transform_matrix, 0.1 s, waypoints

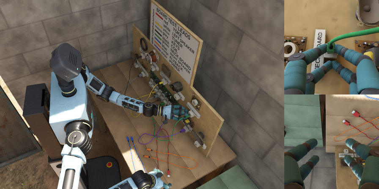R 408 -385 206, 54 20 -82, -34 94 0, 50, tips 19 -33 131, 19 33 131, -19 33 131, -19 -33 131. L 647 -43 232, 92 -38 4, 3 -3 -100, 6, tips 19 10 129, 19 -13 131, -19 -3 130, -19 6 130. Base. Camera 218 -777 1318, 15 65 -75, 97 -22 0
right matrix: -0.770 -0.343 0.538 0.408 -0.280 0.939 0.197 -0.385 -0.573 0.001 -0.820 0.206; gripper: 0.050; thumb: 0.019 -0.033 0.131; index: 0.019 0.033 0.131; middle: -0.019 0.033 0.131; ring: -0.019 -0.033 0.131
left matrix: -0.382 0.026 0.924 0.647 -0.924 -0.032 -0.382 -0.043 0.020 -0.999 0.037 0.232; gripper: 0.006; thumb: 0.019 0.010 0.129; index: 0.019 -0.013 0.131; middle: -0.019 -0.003 0.130; ring: -0.019 0.006 0.130
base: 0.000 0.000 0.000

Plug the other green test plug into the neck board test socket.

right matrix: -0.771 -0.343 0.537 0.409 -0.281 0.939 0.197 -0.385 -0.572 0.001 -0.820 0.206; thumb: 0.019 -0.033 0.132; middle: -0.019 0.034 0.131; ring: -0.019 -0.034 0.131
left matrix: -0.378 0.025 0.926 0.648 -0.926 -0.033 -0.377 -0.041 0.021 -0.999 0.035 0.234; gripper: 0.000; thumb: 0.019 -0.015 0.114; index: 0.020 0.026 0.103; middle: -0.019 0.033 0.100; ring: -0.019 -0.031 0.101
